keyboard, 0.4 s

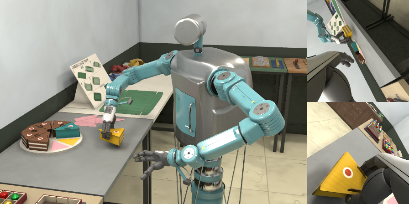R -215 737 1725, -4 100 0, -25 -2 -97, 38, tips 15 19 124, 21 74 125, 4 71 124. L -60 684 1283, -92 34 -18, 20 0 -98, 96, tips 15 27 114, 21 -121 115, 4 -121 116. Base. Camera 1598, 0 31 95, 100 0 0

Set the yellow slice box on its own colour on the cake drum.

R> a68 f2 w10 i1 e2 j6 x15
